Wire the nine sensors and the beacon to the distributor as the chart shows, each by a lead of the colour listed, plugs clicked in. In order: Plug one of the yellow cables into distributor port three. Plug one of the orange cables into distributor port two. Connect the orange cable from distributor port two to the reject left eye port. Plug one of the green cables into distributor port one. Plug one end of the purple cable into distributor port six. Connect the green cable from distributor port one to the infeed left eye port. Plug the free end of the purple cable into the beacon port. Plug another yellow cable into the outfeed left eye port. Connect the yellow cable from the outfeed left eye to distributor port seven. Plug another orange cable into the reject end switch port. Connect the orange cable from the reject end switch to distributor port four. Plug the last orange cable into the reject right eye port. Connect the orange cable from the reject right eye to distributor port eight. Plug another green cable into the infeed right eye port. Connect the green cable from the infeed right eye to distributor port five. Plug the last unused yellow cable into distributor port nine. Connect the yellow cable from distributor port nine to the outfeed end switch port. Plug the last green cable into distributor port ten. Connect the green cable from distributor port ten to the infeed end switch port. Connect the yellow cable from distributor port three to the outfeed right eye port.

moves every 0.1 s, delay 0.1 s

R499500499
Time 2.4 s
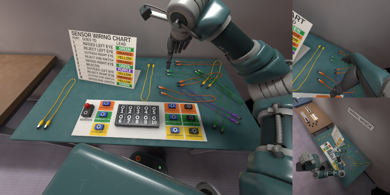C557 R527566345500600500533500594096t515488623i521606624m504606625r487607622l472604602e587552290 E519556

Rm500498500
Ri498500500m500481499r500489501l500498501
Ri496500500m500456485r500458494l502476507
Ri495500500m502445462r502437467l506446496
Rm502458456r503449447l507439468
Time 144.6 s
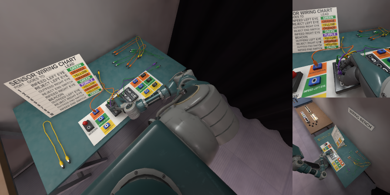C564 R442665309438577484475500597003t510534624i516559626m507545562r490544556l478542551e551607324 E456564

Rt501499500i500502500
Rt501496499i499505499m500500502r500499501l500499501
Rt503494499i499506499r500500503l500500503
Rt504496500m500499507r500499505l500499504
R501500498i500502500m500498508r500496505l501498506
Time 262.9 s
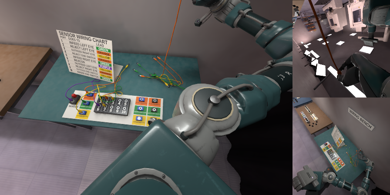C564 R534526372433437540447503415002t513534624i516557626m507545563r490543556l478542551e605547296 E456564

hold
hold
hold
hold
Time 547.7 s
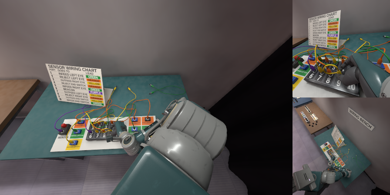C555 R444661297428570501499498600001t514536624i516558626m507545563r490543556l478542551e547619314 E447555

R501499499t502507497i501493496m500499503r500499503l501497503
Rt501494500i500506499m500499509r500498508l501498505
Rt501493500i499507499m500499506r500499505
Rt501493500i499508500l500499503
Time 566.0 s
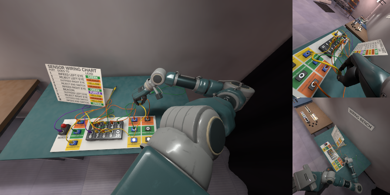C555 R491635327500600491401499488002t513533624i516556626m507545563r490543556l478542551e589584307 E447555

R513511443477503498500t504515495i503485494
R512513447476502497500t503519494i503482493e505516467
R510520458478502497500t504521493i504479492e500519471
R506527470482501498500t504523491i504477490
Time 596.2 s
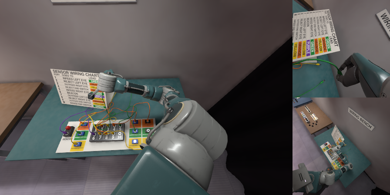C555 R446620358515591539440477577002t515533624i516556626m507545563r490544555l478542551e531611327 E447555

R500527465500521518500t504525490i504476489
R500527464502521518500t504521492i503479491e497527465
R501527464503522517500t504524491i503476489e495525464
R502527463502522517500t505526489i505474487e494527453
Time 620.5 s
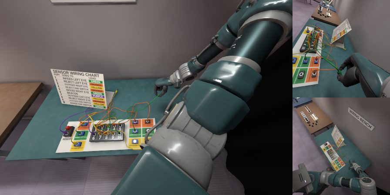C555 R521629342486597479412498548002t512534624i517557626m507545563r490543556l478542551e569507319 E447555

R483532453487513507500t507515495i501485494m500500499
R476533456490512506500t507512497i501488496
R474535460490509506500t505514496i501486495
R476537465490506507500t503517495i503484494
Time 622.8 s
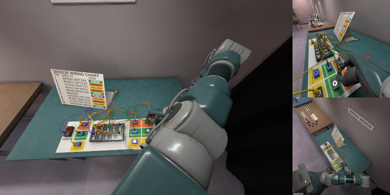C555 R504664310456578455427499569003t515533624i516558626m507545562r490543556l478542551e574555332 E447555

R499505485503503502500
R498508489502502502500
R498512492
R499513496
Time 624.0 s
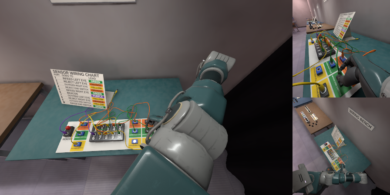C555 R503671304451577460430493571003t513534624i516558626m507545562r490543556l478542551e571566334 E447555

R500500499
hold
hold
hold
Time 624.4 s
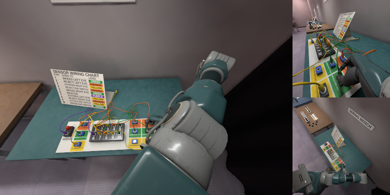C555 R503671304451577460430493571003t513534624i516558626m507545562r490543556l478542551e571566333 E447555

hold
hold
hold
hold
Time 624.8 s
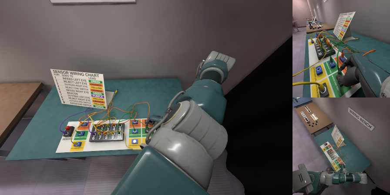C555 R503671304451577460430493571003t512534624i516558626m507545562r490543556l478542551e571566333 E447555

hold
hold
R498501500497496496500t503512496m500500501
R497502501494493493500
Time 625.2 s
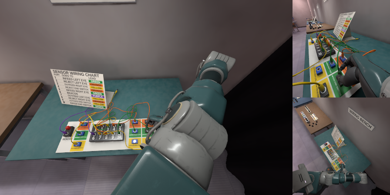C555 R503671304452577459430495571003t512534624i516558626m507545562r490543556l478542551e571566334 E447555

R498502501496495495500t503514496i503485495
R500504499t502513496i502487495
R500505499
R500505499
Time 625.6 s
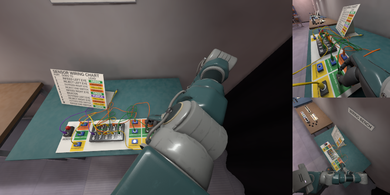C555 R503673304459578452426502567003t513533624i516558626m507545563r490543556l478542551e571564334 E447555

R500504499
Rt502516495i503484494
Rt501518494i503482493
Rt502521493i504479492
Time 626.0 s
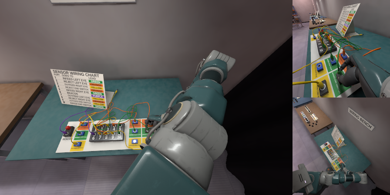C555 R503674304459578452426502567003t514533624i516557625m507545563r490543556l478542551e570565334 E447555

Rt503526489i505474488
Rt504532485i507468483
R500501499t504533485
R500502499i507467482
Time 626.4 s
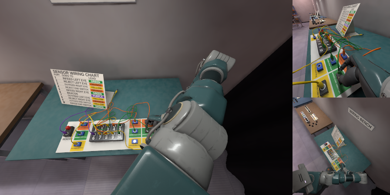C555 R503674304459578452426502567002t514534624i516557626m507545563r490543556l478542551e570565334 E447555

R500504499
R500506499
R500508499
R501509499
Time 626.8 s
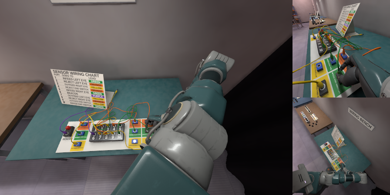C555 R503675305459578452426502567002t514534624i516557626m507545563r490543556l478542551e570566334 E447555

R501509498
R501508498
R501509498t505532485
hold
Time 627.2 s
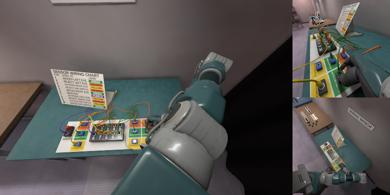C555 R503676305458577452426501567002t515534624i516557625m507545563r490543556l478542551e569567335 E447555

hold
R500505498
R500502498
R499500498
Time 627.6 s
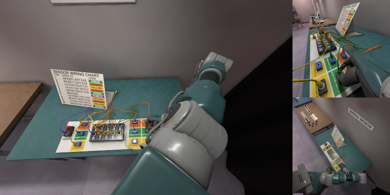C555 R503676305459578452426502567002t515534624i516557626m507545563r490543556l478542551e570567334 E447555

R499498498
R499497498
R499497499t505529487i506470485
R499497499t506531486i507469483
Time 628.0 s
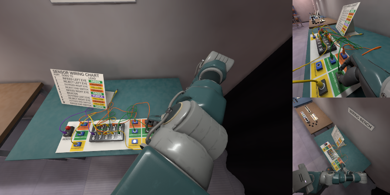C555 R504675304460578452426502567002t514534624i516557626m507545563r490543556l478542551e570566334 E447555

R499497499500500500500t506532485i507467482
hold
hold
R500499499
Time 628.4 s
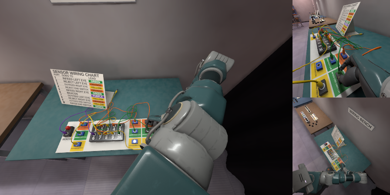C555 R503675304460578452425503567002t513534624i516557626m507545563r490543556l478542551e570566334 E447555

R500501499t505525490i505474488
R500500499t502509498i502491497
R500499499t500499500i500501500
Rt500499500
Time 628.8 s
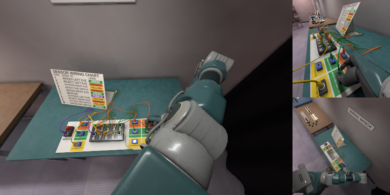C555 R503675305459578452426502567003t514533624i516558626m507545563r490543556l478542551e570567334 E447555

Rt500499500i499502500
Rt500498500
Rt500495499i499506499m500499502r500499501l500499501
Rt501495499m500501504r500499502
Rt502498500m500500505r500498506l501498505
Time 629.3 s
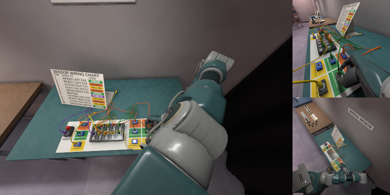C555 R503675305459578452426502567009t513529624i515562625m507545564r490543556l478541551e570566334 E447555

R500500498i500502500m500499503r500499504l501499504
Rm499497505r500497504l501498504
Rm499498505r500499505l500500504
Rl500500504
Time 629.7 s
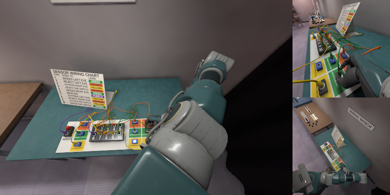C555 R504675304460578452425502567011t515528624i515566625m506543570r490540562l479539556e570566334 E447555

hold
Rm500501502
R503493502r500500501
R510482510
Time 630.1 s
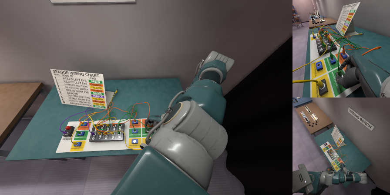C555 R504675304460578452425502567011t515528624i515566625m506543573r490540565l478539560e570566334 E447555

R515468519501499499500
R516456525502499498500
R512449528504498497500
R505447529506497496500e515445477
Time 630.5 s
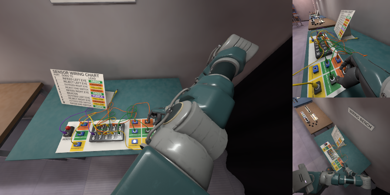C555 R510659314462580453425503566011t515528624i515566625m506543574r490540566l479539560e576550331 E447555

R495449531509495495500
R483454535512493493500
R471464538515492490500
R461475540517492488500
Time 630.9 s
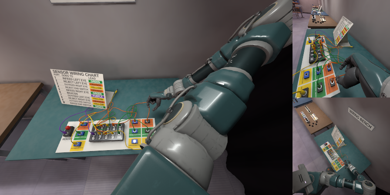C555 R507639330474590464420500559011t515528624i515566625m506543574r490540566l479539560e579528322 E447555

R455482540519493488500
R453486540521495489500
R453486540522495489500
R453486539522495489500
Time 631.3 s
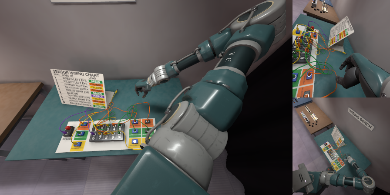C555 R489632349494599490414500551011t515528624i515566625m506543574r490540566l479539560e575530327 E447555

R454491537521495489500
R456498537521494490500
R459508537521494491500
R460521535521494491500
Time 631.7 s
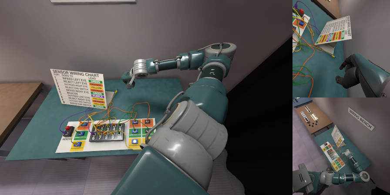C555 R470629367510597521410500543011t515528624i515566625m506543574r490540566l479539560e569558335 E447555

R461532532521494491500
R464540530521494491500
R466545528520494492500
R466547525519494493500
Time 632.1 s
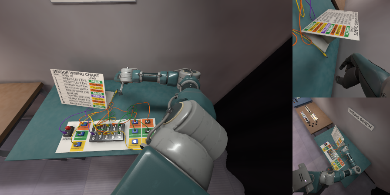C555 R456643384520585549407500537011t515528624i515566625m506543574r490540566l479539560e552589336 E447555

R464547521518494494500
R461547514516495495500
R461544506512496496500
R463537500508497498500
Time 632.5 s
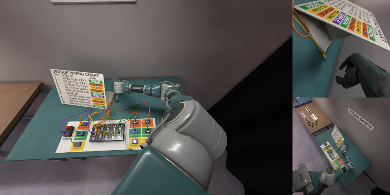C555 R441663394523569568405501531011t515528624i515566625m506543574r490540566l479539560e532606331 E447555

R469530497506498499500
R475523496504498499500
R482516495503498499500
R491507496
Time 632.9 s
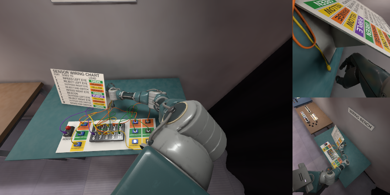C555 R429674395524563574405501530011t515528624i515566625m506543574r490540566l479539560e515614324 E447555

hold
hold
hold
R500510498501499504500
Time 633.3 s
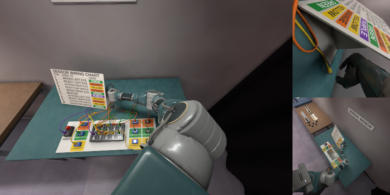C555 R428675394523563574404500529011t515528624i515566625m506543574r490540566l479539560e512615323 E447555

R501520498502498506500
R502521498501498504500
R501514499
R503509498500500501500
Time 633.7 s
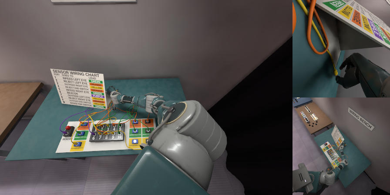C555 R428683394518563576404494527011t515528624i515566625m506543574r490540566l479539560e511617320 E447555

R505504497
R507501496
R507499497
R506499497
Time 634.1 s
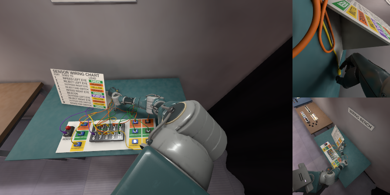C555 R430685393517563576404494527011t515528624i515566625m506543574r490540566l479539560e512619319 E447555

R505501498
R503502498
R502502498
hold
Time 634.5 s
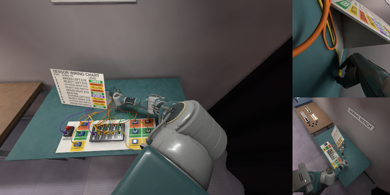C555 R432686393517563576404494527011t515528624i515566625m506543574r490540566l479539560e514619319 E447555

hold
hold
hold
R497500501500505500500
R494501502500509500500t502499501
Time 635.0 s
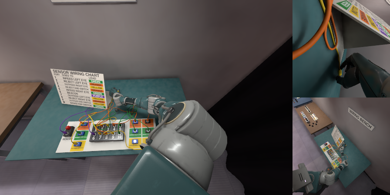C555 R432686393518563575404494528011t514529624i515566625m506543574r490540566l479539560e514619319 E447555

R495501501500507500500
Rt504501501
hold
Rt505503500
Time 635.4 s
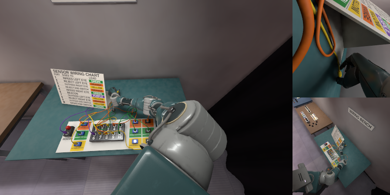C555 R431686394525563574407494536013t512526625i515566625m506543574r490540566l479539560e508619317 E447555

Rt506503499
R502500498t506503499
R503500497t504507499i500498500
Rt502506500i500496500
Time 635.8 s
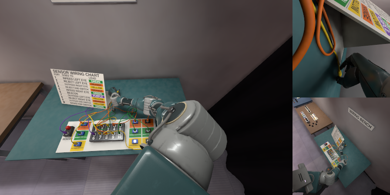C555 R431686394525563574407494536011t513528624i515566625m506543574r490540566l479539560e508619317 E447555

Ri500496500
Rt502504500i500496500
R500500499t502505500i500495500
Rt502505500i500495500
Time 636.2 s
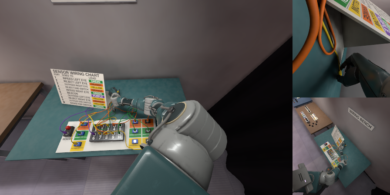C555 R431686394525563574407494536005t513533624i515562625m506543574r490540566l479539560e509620317 E447555

Rt502502500i500499500
Rt503506498i501495498r500500499l500500499
Rt503511496i502490496m500500497r500500497l500500497
Rt503514495i502487495l501500497
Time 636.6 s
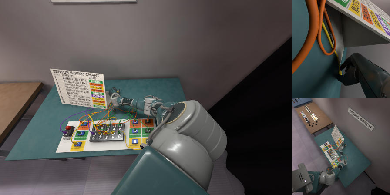C555 R431686394525563574407494536003t513534625i516560625m506544574r490540566l478539559e509620317 E447555

Rt503513496i502488496m500500497r500500497
Rm500500497r500500497l501501498
Rt503511497i502489497m500500497l501500498
Rt503512496i502488496m500500497r500500497l500500498
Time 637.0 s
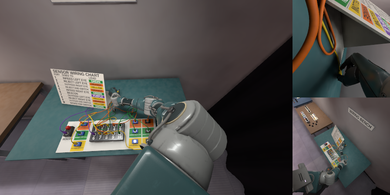C555 R431686394524563574407494536001t513535624i516560625m506544570r490540562l479540556e509620317 E447555

Rm500500497r500500497l500500498
Rt503515495i502485495m500500497l500500498
Rt504523491i504477490m500500497r500501498l500501498
R501498498t505526490i505475489m500500497l500501498
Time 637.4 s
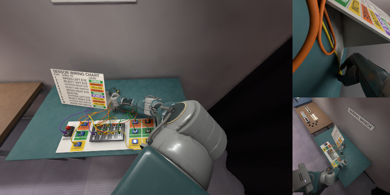C555 R431686394524563574407494536001t513535624i516559625m506544566r490540559l479540553e509620317 E447555

R504491499500498500500t505526489i505475488r500501498
R509482499500496501500t504523491i504478490m500501498r499501499l500501499e523494512
R515475498499490502500t503515495i502485495m500501498r499501499l500501499
R520473496497482503500t503513496i502488496
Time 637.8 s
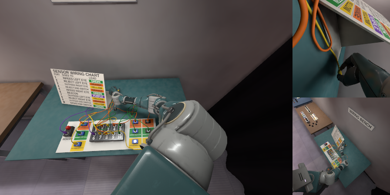C555 R434682393520564574405493532001t513535624i516559625m506545563r490541557l478541551e515619319 E447555

R521476496496477503500t504516495i503485495r500501499
R519481495496474504500t503519493i503481492r500502499
R517485495495473504500t504521492i504479491
R516487495494473503500t504524491i505477490
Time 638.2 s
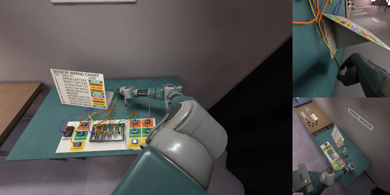C555 R441673392491568573401489498002t513535624i516559625m506545562r490543556l478542551e536608328 E447555

R516486495494473502500t504526489i504475488
R518485495493474501500t505526489
R521482493491475497500i505475489
R524478489490477493500
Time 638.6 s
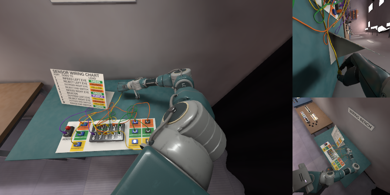C555 R447667389464574557409485461001t513536624i517559625m506545562r490543556l478542551e545590338 E447555

R527473483490479489500e507457512
R528471476490480485500
R527472469491479484500
R525474463492478486500
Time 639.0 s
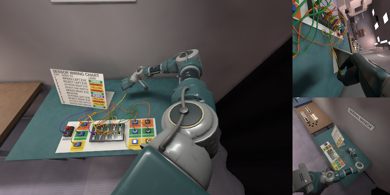C555 R458657379464587534423492436001t513536624i516559625m506545562r490543556l478542551e548570344 E447555

R523476457493476488500
R522477453493476489500
R520478452494477490500
R518479453495478490500
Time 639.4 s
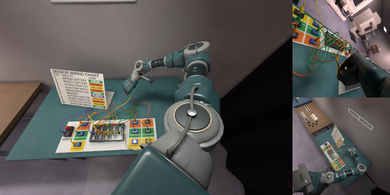C555 R468647360471595513448496415001t513536624i516559625m506545562r490543556l478542551e553562343 E447555

R516482458496480491500
R514485465497483492500
R510488473498487493500
R507491479498490495500
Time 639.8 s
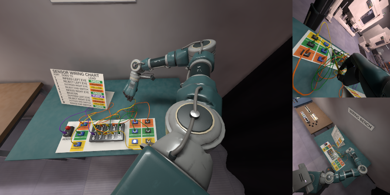C555 R475640343480598501473496404001t513536624i516559625m506545562r490543556l478542551e556559342 E447555

R504494487t504523491i504477490
R501497495500498499500t504515495i503484494
Rt503511497i501488496
R500500499
